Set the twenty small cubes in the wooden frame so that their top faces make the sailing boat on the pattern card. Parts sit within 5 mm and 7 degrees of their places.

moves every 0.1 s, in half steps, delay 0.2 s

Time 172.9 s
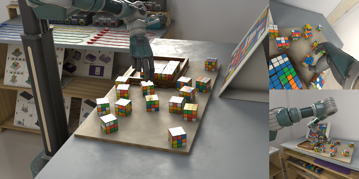C527 R501641554500600500517500401051t515514624i524580626m507580625r490540566l479539560e437558533

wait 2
R497512503
R498524505e503524497
R498534505e505538496
R500534504e502536495
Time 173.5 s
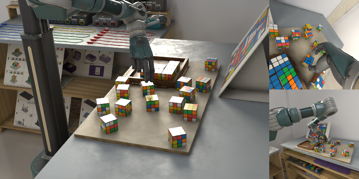C527 R500642554500600500517500401051t515514624i524580626m507580625r490540566l479539560e437558533

R499526503
R499516503t500503500i500497500m500497500
Rt500505500i500495500m500495500
R499504503t500505500i500495500m500495500
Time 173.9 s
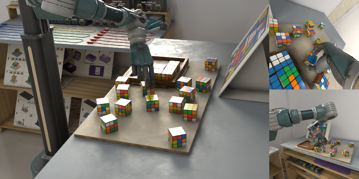C527 R501648554500600500517500401051t515514624i524580626m507580625r490540566l479539560e438564533

Rt500505500i500495500m500495500
R499500503t500504500i500495500m500495500
Rt500501500i500499500m500499500
Rt500505499i500498499m500498499r500500499l500501499
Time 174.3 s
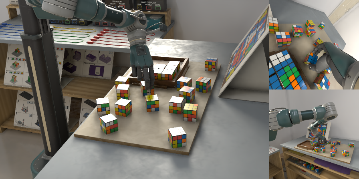C527 R501649554500600500517500401040t515519625i524574626m507574626r490540566l479539560e439565533

Rt501510498i499496499m500497498r500500497l501500497
R499490503t501511498i499495499m500495498l501501497
R499472503r500500497
R499450503t501511498i500493499m499494499r500500497l501500497
R499434503l500500498
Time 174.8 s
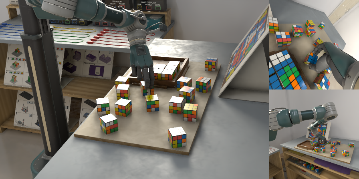C527 R500649554500600500517500401038t515521624i524574625m507574625r490540563l479539557e438565533

R505430507500498500500r500500497l500500498e487466501
R512442519500490500500i499494499r500500497l500500498e498468505
R524462540500476500500e512480510
R540482564500460500500t500511498m500495499r500501498l500501498e531486518
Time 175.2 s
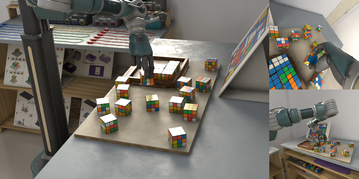C527 R501637554500600500518500402038t515521624i524573625m506573625r490540560l479540555e435560532

R555496588500446500500
R564500606500436500500
R570500615500430500500r499501499l500501499e559498537
R572500616500428500500e558496540
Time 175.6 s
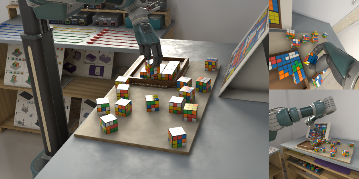C527 R508632566500600500541500409038t515521624i524573625m506573625r491540558l479540552e441556536

R568502611502432499500e554502539
R560508601502438499500r500501499l500501499e544508532
R549508582501448497500e537510529
R538506560501460497500e528510523
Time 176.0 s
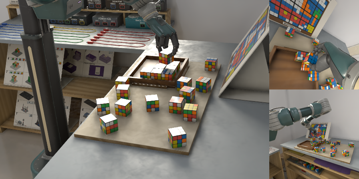C527 R522633588499600500579501439038t515521624i524573625m506573625r490541557l478541552e453555544

R524504540501474497500
R512502521
R504500509500496500500
hold
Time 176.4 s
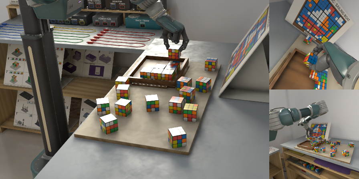C527 R531634601500600500594500465038t515521624i524573625m506573625r490542556l478542551e460557549

hold
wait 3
R501504502499502498500
R500512500
R498530501499502498500
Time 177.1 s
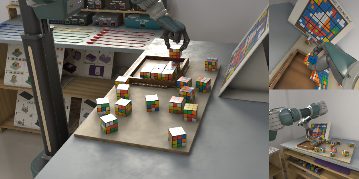C527 R531634602500600500594500466038t515521624i524573625m506573625r490542556l478542551e460557549

R498542501
R500548500
R502542499e508522503
R501532497
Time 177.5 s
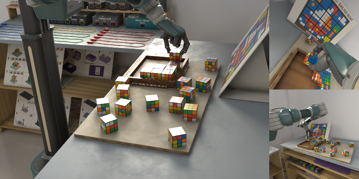C527 R532641601501600500593499464038t515521624i524573625m506573625r490542556l478542551e461562549

R499520498t501508499i500495500m500496499r500501500
R500508500t500503500i500498500m500499500
Rt500499500i500501500m500501500r500499500
Rt500499500i500502500r500499500
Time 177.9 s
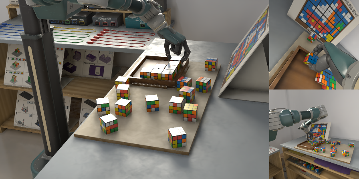C527 R532647601501600499593499464038t515521624i524573625m506573625r490542556l478542551e462564550

Rt500498500i500502500m500502500
Rt500498500i500503500m500503500
Rt500497500i500503500m500503500
Rr500499502l500499501
Rr500499504l501497503
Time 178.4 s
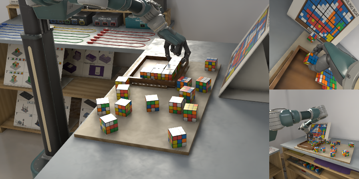C527 R532647600501600500593499464043t515518624i524576626m506576625r490542556l478542551e462564550

Rl500499504
Rr500500506l500499503
Rr500500505l501499505
Rr500500504
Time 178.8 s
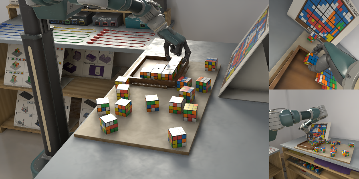C527 R532647600501600500593499464047t514516624i524578626m506578625r490541560l478540554e462564550

Rl501499504
Rr500500502
hold
R499490503
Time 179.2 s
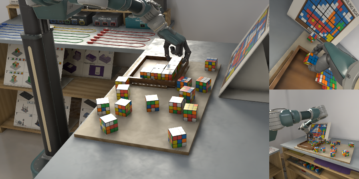C527 R532647600501600500593499464047t514516624i524578626m506578625r490540565l479539559e462564550

R499474503
R500460496t501498500i500502500m500502500
R505456485501502502500
R514464465501506502500
R527480442501510502500e485488489
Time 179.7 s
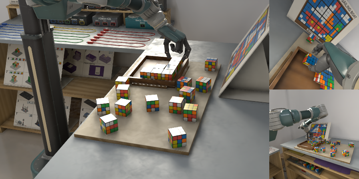C527 R532643600501600500594499465048t515515624i524578626m506578625r490540566l479539560e461562549

R536494420500512500500e484496487
R542500403500516500500
R543502394500516500500
R545502393499516498500
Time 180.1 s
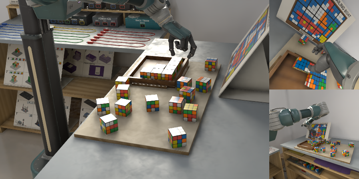C527 R538638587500600500591500458051t515514624i524579626m506580625r490540566l479539560e457560545

R543504400497516499500
R538508410498516501500e505512502
R530508427498512501500
R522506445499508498500
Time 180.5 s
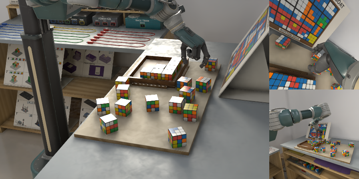C527 R546639568500600501586500449051t515514624i524579626m506580625r490540566l479539560e455562544

R512504465499506498500
R506500483
R503498497
hold
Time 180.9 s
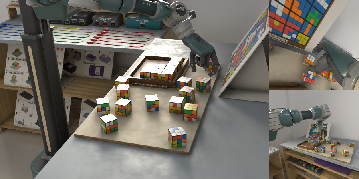C527 R551640555500600501582501443051t515514624i524579626m506580625r490540566l479539560e456565544

hold
hold
R497514503500502500500
R497526503
R497536503
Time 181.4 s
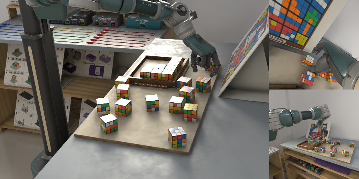C527 R552640555500600500582500443051t515514624i524579626m506580625r490540566l479539560e456565544

R499532503
R499526503
R500514504t500503500i500497500m500497500
R499508503t500506500i500495500m500495500
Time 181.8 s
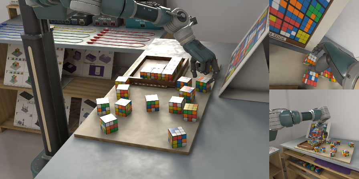C527 R551647555500600500582501442051t515514624i524579626m506580625r490540566l479539560e457568544

R499504503i500495500m500495500
Rt500505500i500494500m500495500
Rt500504500m500495500
Rt500502500i500498500m500499500
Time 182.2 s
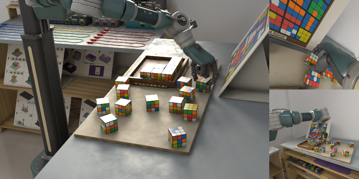C527 R552649555500600500582500442042t515518624i524575626m506576625r490540566l479539560e458570545

Rt500507499i499497499m500498499r500500498l500501499
Rt500511498i499495499m500496498r500500497l501500497
R499488503t501511498e501490502
R499472503t501512498i500493499m500494499r500500497l501500497
R499450503r500500497l500500497
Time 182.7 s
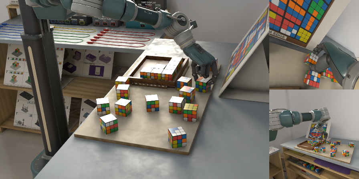C527 R552649555500600500582500442038t515520624i523573625m506573625r490540564l479539558e458570545

R496434501
R498428505500496500500r500500497l500500498
R494440511500490500500l500501498e487470494
R485462523498476501500r500501497l500501498
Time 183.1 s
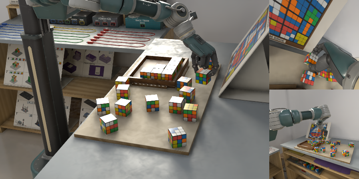C527 R551639555500600500582500442038t515520624i524573626m506573625r490540561l479539555e456565544

R475480535500460500500
R463494548500446500500
R458500557500436500500r499501498l500501499
R456500564500428500500e463502476
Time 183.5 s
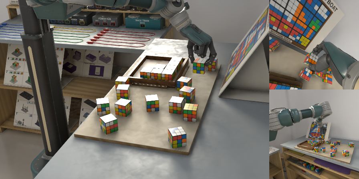C527 R548632560500600500592500460038t515520624i524573626m506573625r491541558l479540552e452560541

R454500565501426502500e469504480
R453498563501426502500e472506483
R454498565503426501500i499494499r500502499l500501499e477514485
R454500565503426501500
